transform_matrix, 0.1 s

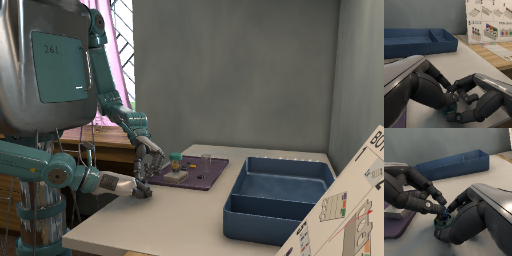R 385 -33 13, 17 81 -56, 98 -20 2, 20, tips 15 23 124, 16 70 126, 6 45 63. L 386 -29 54, -1 -71 -70, -100 2 0, 0, tips 16 -36 124, 16 -57 126, 6 -43 74. Base. Camera 754 -732 326, -30 94 -17, 95 30 0
right matrix: 0.093 0.980 0.174 0.385 0.556 -0.196 0.808 -0.033 0.826 0.022 -0.563 0.013; gripper: 0.020; thumb: 0.015 0.023 0.124; index: 0.016 0.070 0.126; middle: 0.006 0.045 0.063
left matrix: -0.018 -1.000 -0.015 0.386 -0.703 0.023 -0.710 -0.029 0.711 -0.003 -0.704 0.054; gripper: 0.000; thumb: 0.016 -0.036 0.124; index: 0.016 -0.057 0.126; middle: 0.006 -0.043 0.074
base: 0.000 0.000 0.000

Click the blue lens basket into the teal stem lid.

right matrix: 0.092 0.980 0.175 0.385 0.557 -0.196 0.807 -0.032 0.826 0.023 -0.564 0.012; gripper: 0.005; thumb: 0.013 0.029 0.123; index: 0.017 0.063 0.124
left matrix: -0.020 -1.000 -0.014 0.385 -0.705 0.024 -0.709 -0.026 0.709 -0.004 -0.705 0.044; thumb: 0.015 -0.036 0.125; index: 0.016 -0.057 0.125; middle: 0.006 -0.043 0.075
